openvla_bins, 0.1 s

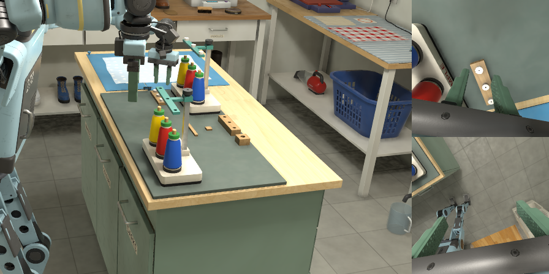R -168 -117 1407, -8 90 42, 7 43 -90, 110. L -171 -220 2368, -8 90 42, -97 -17 16, 36. Base. Camera 936, 8 -90 -42

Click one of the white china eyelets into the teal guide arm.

128 128 128 128 128 128 255 124 131 144 128 122 126 84 128 128 128
